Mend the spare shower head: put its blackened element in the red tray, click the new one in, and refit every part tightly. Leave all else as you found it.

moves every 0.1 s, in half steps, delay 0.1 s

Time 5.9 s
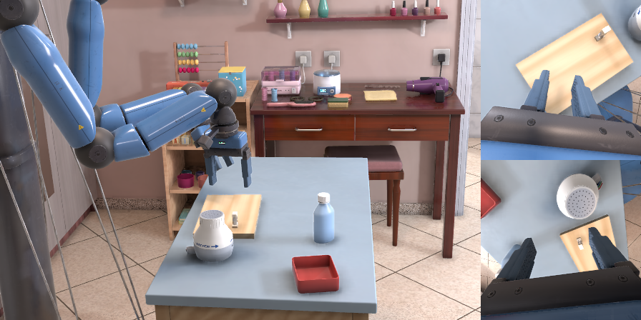C519 R486658666504600502410503542082e411622641 L481673738539583459426502433036e385628730

R481518495502596503500 L510516410490526477500
R481516495502598503500 L506518401487528474500
R483516495502596503500 L499520402487528474500
R485516497502596503500 L488522405489524473500
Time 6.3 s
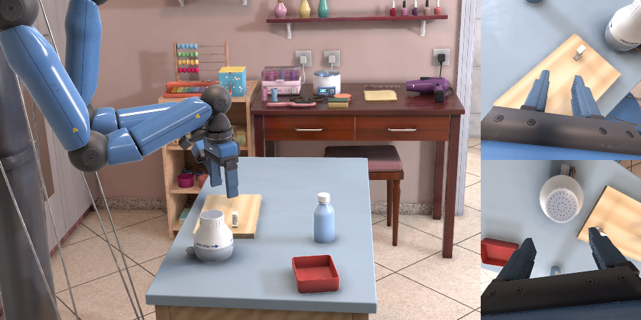C519 R482662664503600501461500592082e407624640 L482677718543572445415511448036e380627732

R485516497501596504500 L477524406489522473500
R482516496501596504500 L463528412490520475500
R481518495501596502500 L455528418491518476500
R481518495501598502500 L445528424493516478500
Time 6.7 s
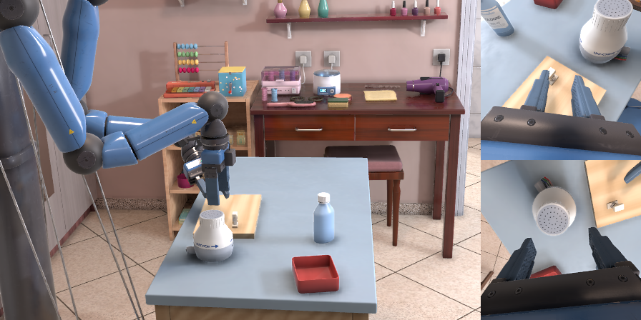C519 R479665664501600501533499595082e405625640 L477683698545559434411524461036e374626735

R483516495500596503500 L439528433492512481500
R483516495498596501500 L447524450494508487500
R485516497498590501500 L464516467495506491500
R492510499500556500500 L482508484
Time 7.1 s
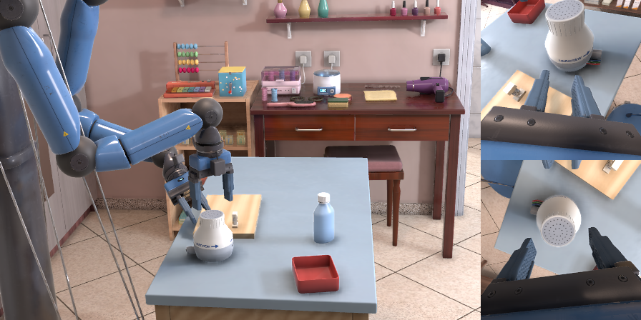C519 R475670663500600499591500542082e400626638 L465688685547550427412534467036e367623744

hold
R499500498500502500500
hold
R500502500
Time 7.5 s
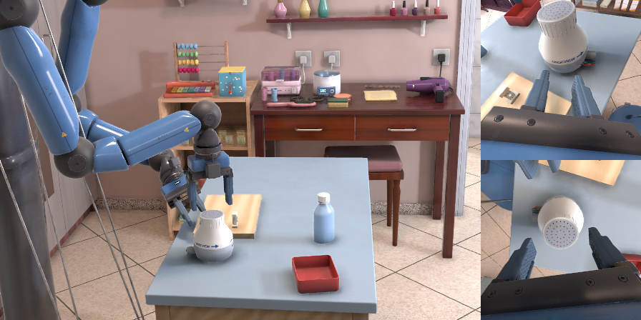C519 R474670662500600499594500534082e399626638 L464689684547549427412534467036e367623744

R500512500
R500522500
R499534498
R499540498501502502500
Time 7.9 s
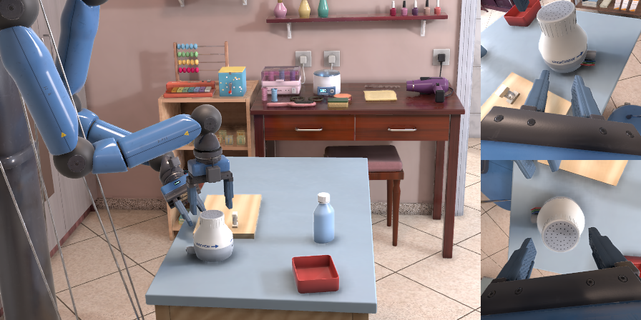C519 R474675662500600499594500534082e399626638 L464689684547549427412534467036e367623744

R500536500
R500528500
R498516501
hold
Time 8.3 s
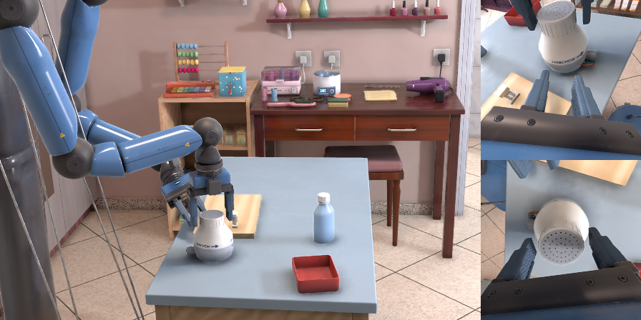C519 R474681662499600500594501533082e398627638 L464689684547549427412534467036e367623744

hold
R500498500500500500466
hold
hold
hold
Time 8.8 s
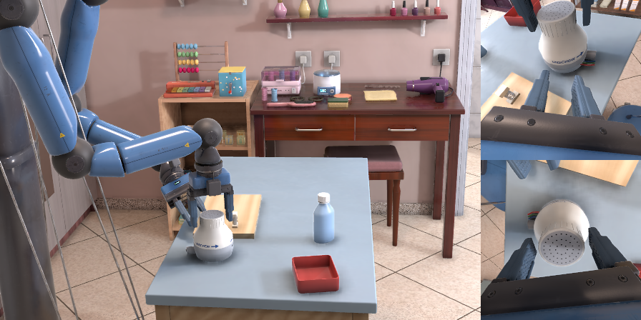C519 R474681662499600500594501533068e399627638 L464689684547549427412534467036e367623744

hold
hold
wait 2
R500500500500538500500
R500500500500576500500
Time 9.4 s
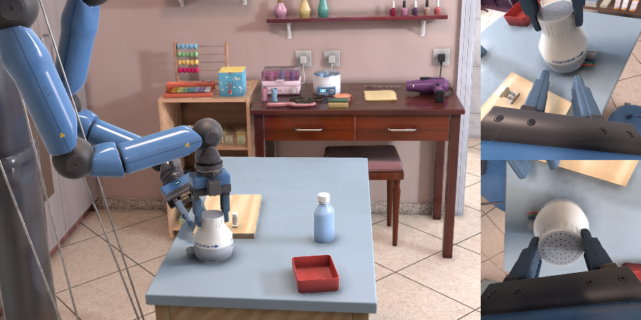C519 R474681662499600500596501529060e399626638 L464689684547549427412534467036e367623744

R500500500499588498500
R500500500499590498500
R500500500500590500500
R500500500500590500500
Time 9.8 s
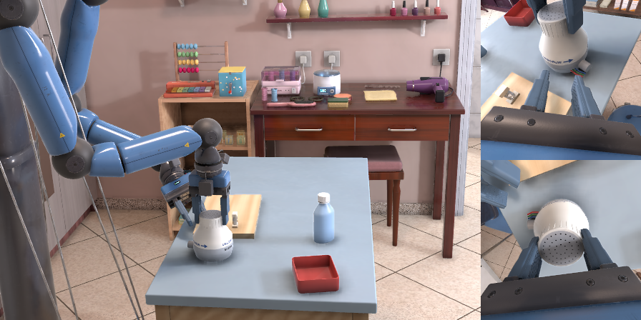C519 R474681662499600500593501463060e398627638 L464689684547549427412534467036e367623744

R502500499499590498500
R500500500499584498500
R500500500500554500500
hold
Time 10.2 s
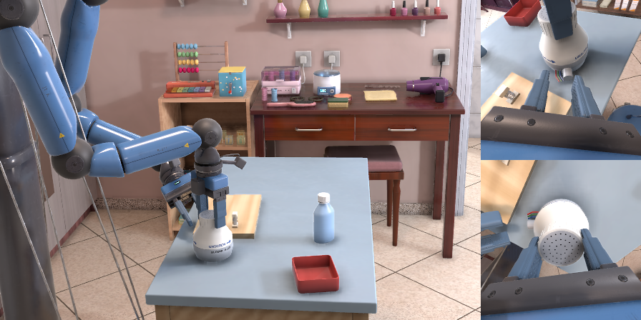C519 R474681662500600500558500418060e398627638 L464689684547549427412534467036e367623744

hold
hold
L504510492
L508520481
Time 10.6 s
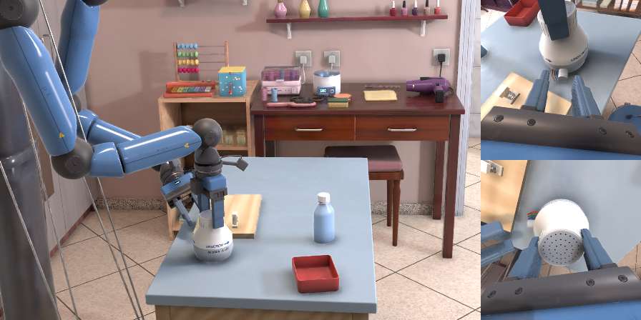C519 R474681662500600501551501414060e398627638 L464689684547549427412534467036e367623744

L514528473
L516532469503500500500
L514528473
L512522480
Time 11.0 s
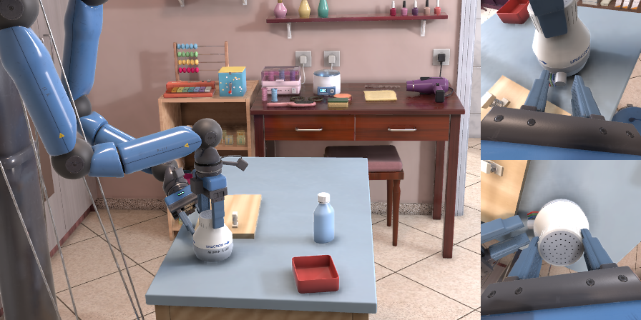C519 R474681662500600501551501414060e398627638 L467695678547550427412535468036e374625746

L507512489
hold
hold
L500498500500500500464
hold
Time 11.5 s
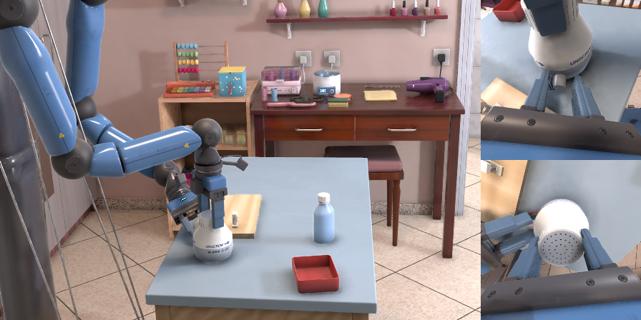C519 R474681662500600501551501414060e398627638 L468698676547550427412535468036e378626746

hold
hold
hold
hold
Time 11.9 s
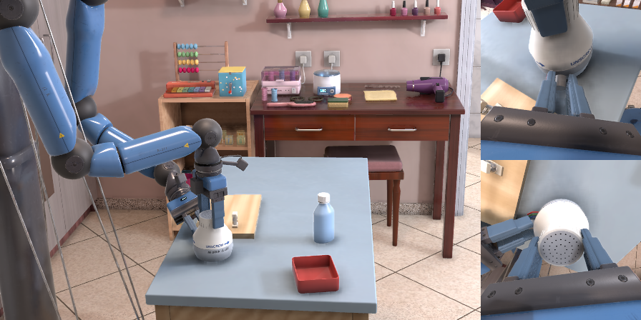C519 R474681662500600501551501414060e398627638 L468697676547550427412535468018e378626746

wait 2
R500500500500454500500
R500500500500408500500
R500500500499390498500
R500500500499388498500
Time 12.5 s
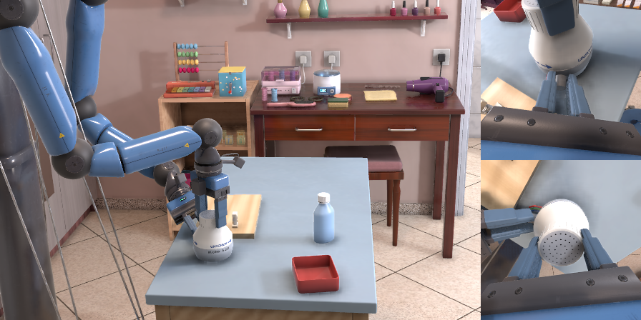C519 R474681663500600501583501444060e398627638 L468697676547550427412535467018e378626746

R502500499500390500500
R502500499500390500500
R500500500502390499500 L500500500500500500500
R500500500502390499500
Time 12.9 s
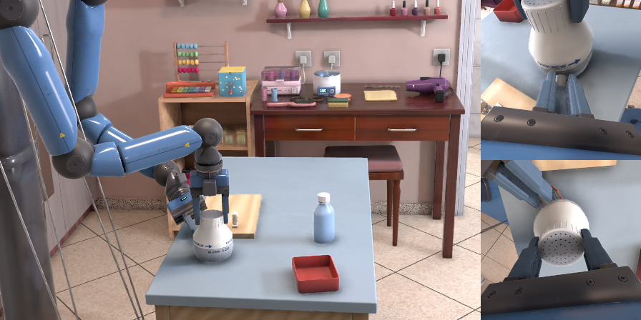C519 R474681662499600500597501524060e398627638 L468697676547550427412535467018e378626746

R502500499502390499500
R502500499502390499500
R500500500502390499500
R500500500502390499500
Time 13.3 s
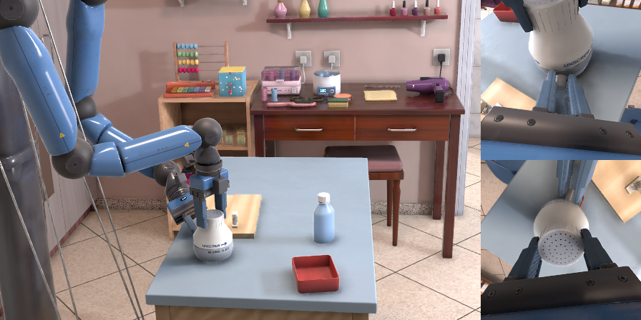C519 R474681662500600500547500588060e398627638 L468697676547550427412535467018e378626746

R501500502501390502500
R501500502501390502500
R500500500503392500500
R500500500503390500500
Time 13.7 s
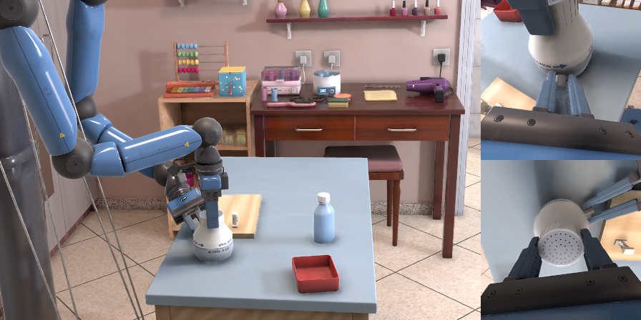C519 R474681662500600499476501597060e398626638 L468697676547550427412534467018e378626746

R500500500501390502500
R501500502501390502500
R500500500501390502500
R500500500501390502500
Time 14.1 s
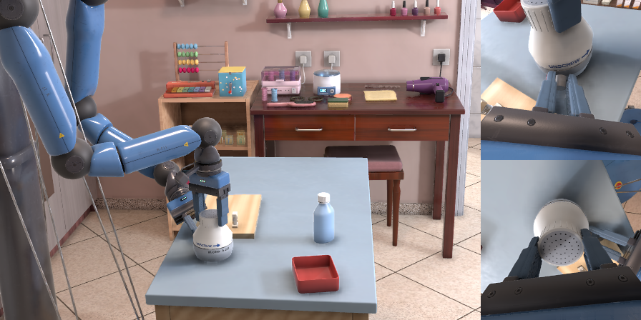C519 R474681662500600500408500538060e398627638 L468697676547550427412534467018e378626746

R500500500501390502500
R500500500501390502500
R500500500501390502500
R500500500500392503500
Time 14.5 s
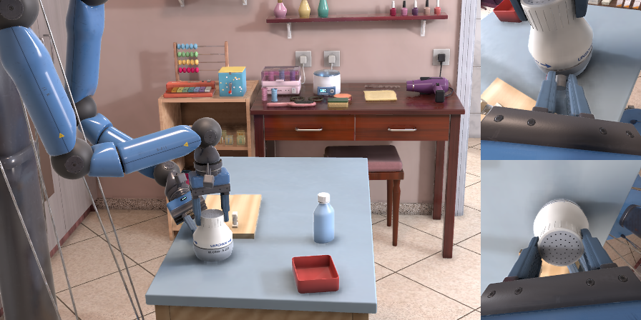C519 R474681662500600500406500466060e398627638 L468697676547550427412534467018e378626746

R500498500498392501500
R500500500500390500500
R500500500500390500500
R500500500498398501514
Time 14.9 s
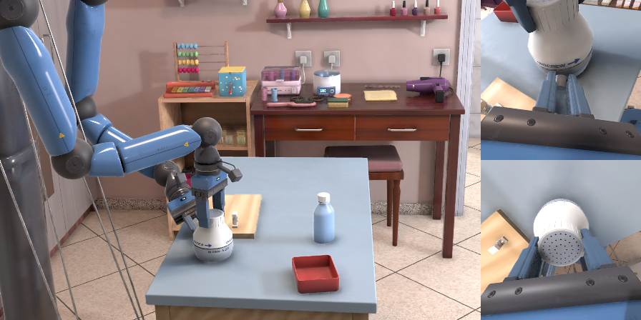C519 R474681662500600501471501404060e398627638 L468697676547550427412534467018e378626746

R500500500498436501500
R500500500500478500500
hold
hold
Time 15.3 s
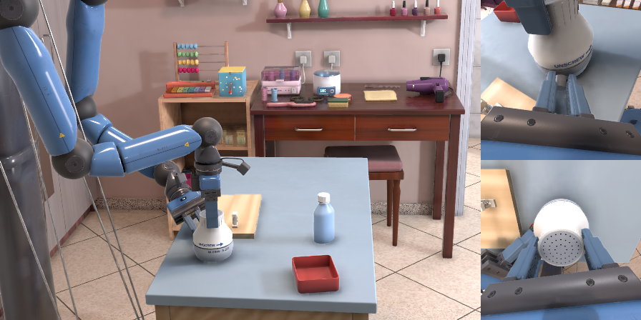C519 R474681663500600501510501400069e398627638 L468697676547550427412535467018e378626746

hold
hold
hold
R500498500498546501500
R500498500498592501500
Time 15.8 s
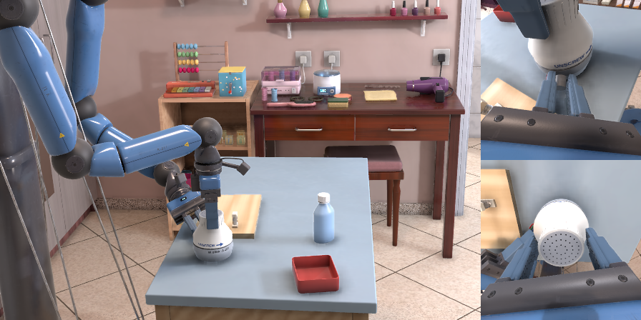C519 R474681662500600500505500400074e398627638 L468697676547550427412535467018e378626746

R500500500500608500500
R499500498500610500500
R499500498500610500500
R500500500500610500500
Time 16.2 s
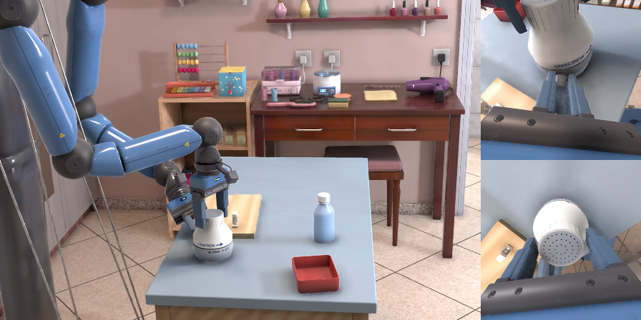C519 R474680662499600500430500428074e398627638 L468697676547550427412535467018e378626746

R500500500500610500500
R500500500498610501500
R500500500498610501500
R500498500500608500500
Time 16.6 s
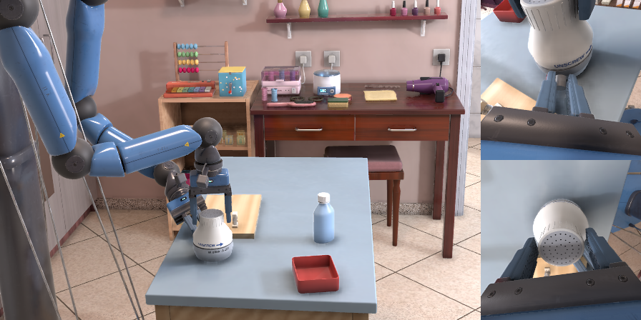C519 R474681662499600500401499514074e399626638 L468697676547550427412535467018e378626746

R500498500500608500500
R500500500500610500500
R500500500500610500500
R500500500498610501500
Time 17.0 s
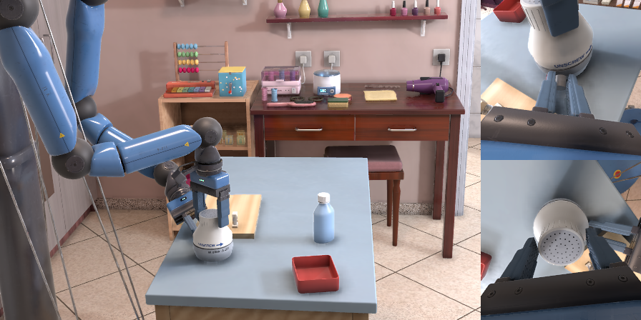C519 R474681662500600500436500576074e398627638 L468697676547550427412535467018e378626746

R500500500498610501500
R500500500500610500500
R500500500500610500500
R500500500500608500500
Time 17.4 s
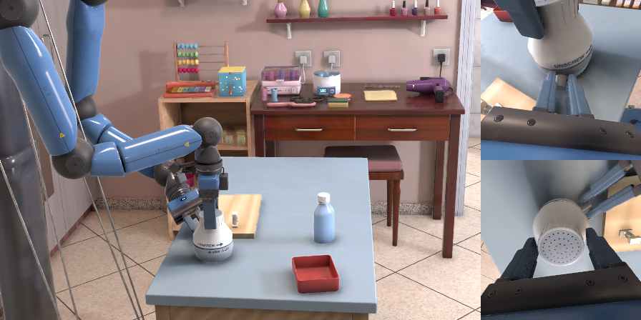C519 R474681662500600500514500599074e398627638 L468697676547550427412535467018e378626746

R500498500500608500500
R500498500500610500500
R500500500500610500500
R500500500500610500500
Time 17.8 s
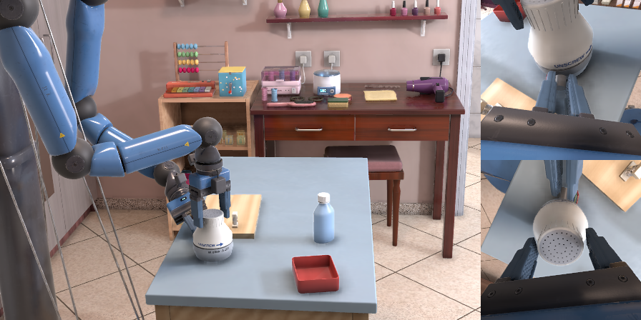C519 R474680662500600500582500557074e398627638 L468697676547550427412535467018e378626746

R500500500498610501500
R500500500498602501500
R500500500500562500500
R498500501500522500500
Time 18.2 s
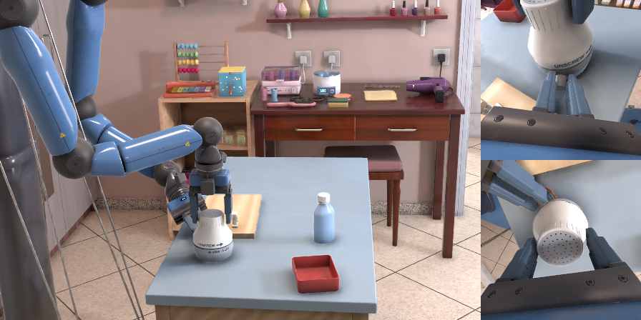C519 R474681662499600500598501481074e399626638 L468697676547550427412535467018e378626746

hold
R500498500500500500474
hold
hold
hold
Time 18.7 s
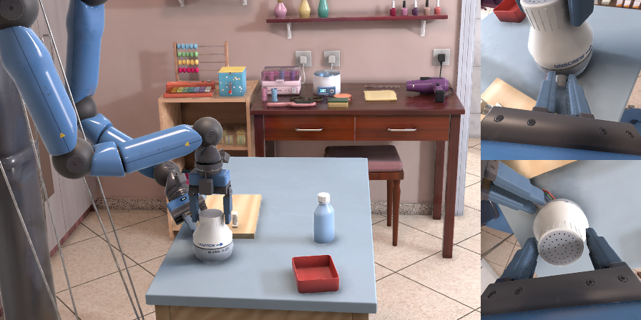C519 R474680662499600500598501479070e399626638 L468697676547550427412535467018e378626746

hold
hold
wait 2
R500500500500454500500
R500500500502406499500
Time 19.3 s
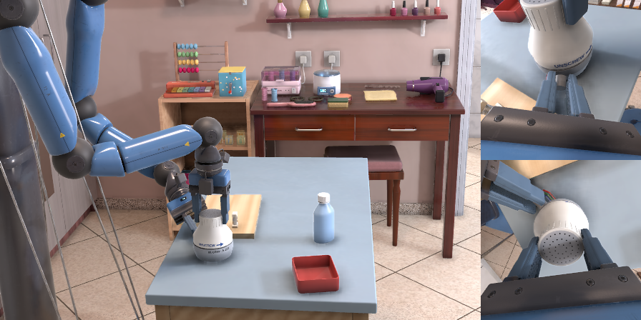C519 R474680662499600500599501484060e399626638 L468697676547550427412535467018e378626746

R500500500502390499500
R500500500502390499500
R500500500502392499500
R500500500502390499500
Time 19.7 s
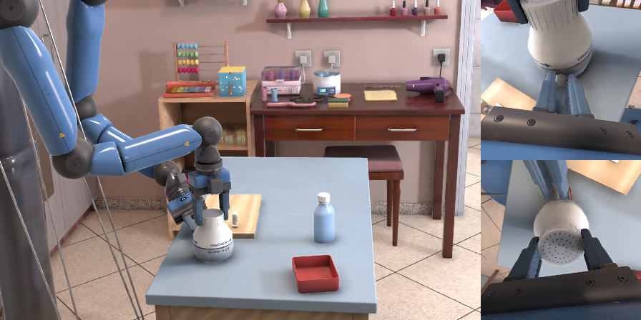C519 R474680662500600500579501562060e398627638 L468697676547550427412535467018e378626746

R500500500502390499500
R500500500501390502500
R500500500501390502500
R500500500503390500500
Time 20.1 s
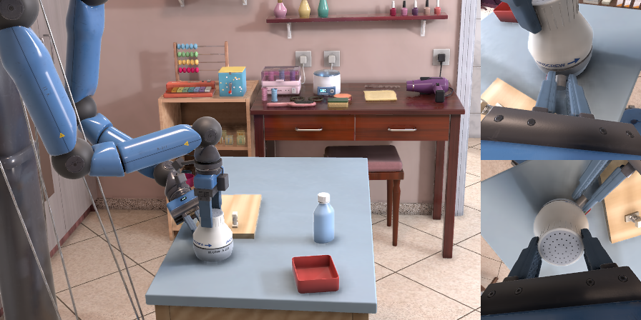C519 R474680662500600499507501600060e398627638 L468697676547550427412534467018e378626746

R500500500501390502500
R500500500501392502500
R500500500501392502500
R500500500501390502500
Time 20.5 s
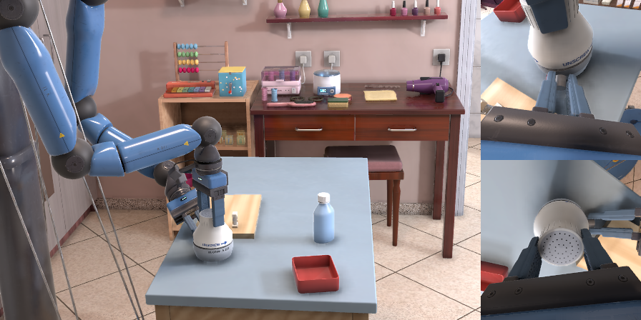C519 R474680662500600500439501579060e398627638 L468697676547550427412534467018e378626746

R500500500501390502500
R500500500501390502500
R500500500501390502500
R500500500500390503500
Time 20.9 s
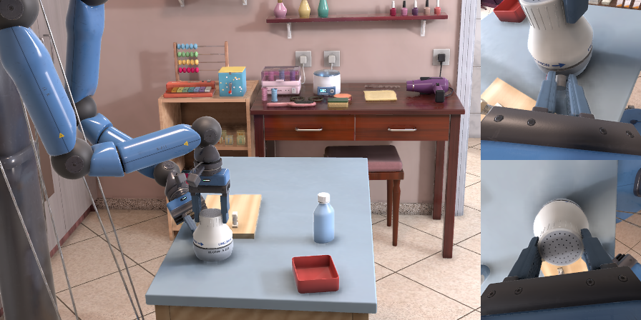C519 R474680662500600500400500508060e398627638 L468697676547550427412534467018e378626746

R500500500500390503500
R500500500500390500500
R499500498500390500500
R500500500498390501500
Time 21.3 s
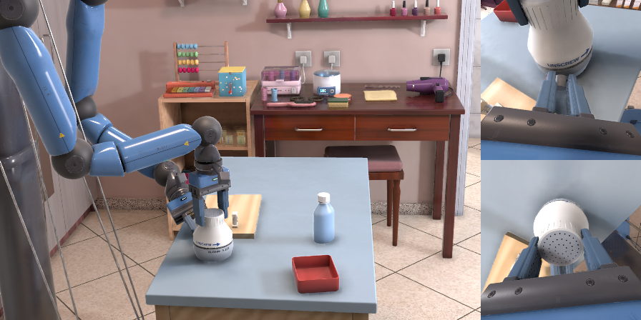C519 R474680662500600501435501424060e398627638 L468697676547550427412534467018e378626746

R500500500498392501500
R500500500498398501513
R499500498500436500500
R499500498500478500500
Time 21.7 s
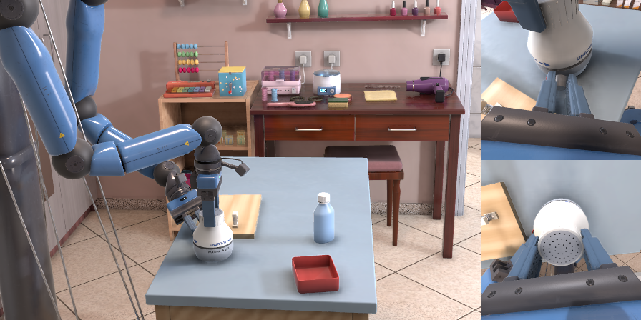C519 R474680663500600500506501400060e398627638 L468697676547550427412534467018e378626746

hold
hold
hold
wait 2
R500500500500546500500
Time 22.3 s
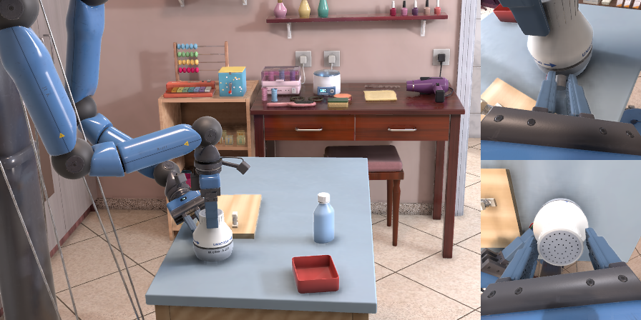C519 R474680662500600500510500400073e398627638 L468697676547550427412535467018e378626746

R500500500500592500500
R500500500498608501500
R500500500498610501500
R500498500500610500500
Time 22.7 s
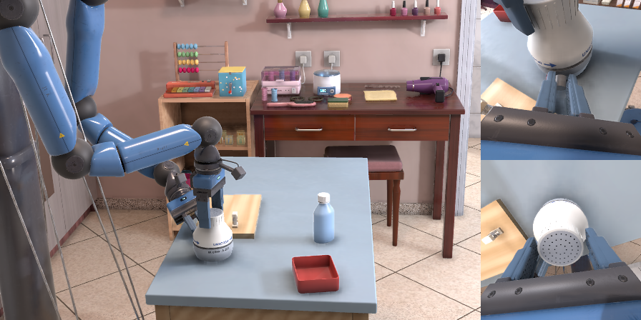C519 R474680662499600500447500415073e399626638 L468697676547550427412535467018e378626746

R500498500499610498500
R500500500500610500500
R500500500500610500500
R500500500500610500500
